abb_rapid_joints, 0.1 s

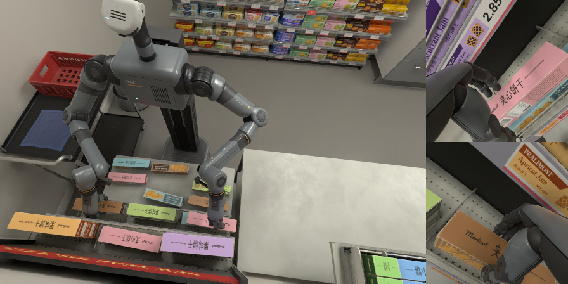R joints 28 40 -40 105 26 -76 48, 595 -157 252, -10 0 -100, 99 4 -10, 46, tips 17 13 124, 26 74 125, 6 76 125, -15 77 121. L joints 3 62 -18 119 26 -69 36, 537 372 290, 0 24 -97, -100 0 0, 70, tips 17 -4 124, 27 -90 125, 6 -90 125, -16 -90 121. Torso joints 775. Base. Camera 662 366 1254, -44 -7 -89, -18 98 1
T_ROB_R: MoveAbsJ [28.2,39.9,-40.4,104.8,25.9,-75.6,48.2], vmax, fine, tool0;
T_ROB_R: g_MoveTo 45.8;
T_ROB_R: Set_thumb [16.5,13.0,123.6];
T_ROB_R: Set_index [26.0,74.5,124.6];
T_ROB_R: Set_middle [5.6,76.1,124.7];
T_ROB_R: Set_ring [-15.3,77.4,120.8];
T_ROB_L: MoveAbsJ [2.9,62.2,-18.3,119.4,26.1,-69.0,36.2], vmax, fine, tool0;
T_ROB_L: g_MoveTo 69.9;
T_ROB_L: Set_thumb [17.1,-3.6,123.8];
T_ROB_L: Set_index [27.5,-89.6,125.0];
T_ROB_L: Set_middle [5.6,-90.4,124.8];
T_ROB_L: Set_ring [-16.4,-89.7,121.1];
Set_torso [774.8];
Set_base [0.0,0.0,0.0];

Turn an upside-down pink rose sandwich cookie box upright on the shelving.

T_ROB_R: MoveAbsJ [26.1,39.0,-41.9,103.7,21.4,-72.4,50.2], vmax, fine, tool0;
T_ROB_R: g_MoveTo 31.2;
T_ROB_R: Set_thumb [17.5,29.3,121.7];
T_ROB_R: Set_index [25.1,65.7,122.9];
T_ROB_R: Set_middle [5.6,69.4,122.9];
T_ROB_R: Set_ring [-15.4,75.3,120.2];
T_ROB_L: MoveAbsJ [6.6,60.1,-21.1,114.5,25.5,-67.6,35.2], vmax, fine, tool0;
T_ROB_L: g_MoveTo 69.8;
T_ROB_L: Set_thumb [17.2,-3.7,123.8];
T_ROB_L: Set_index [27.5,-89.5,124.2];
T_ROB_L: Set_middle [5.6,-90.3,124.9];
T_ROB_L: Set_ring [-16.4,-89.9,121.1];
Set_base [0.1,0.0,0.0];
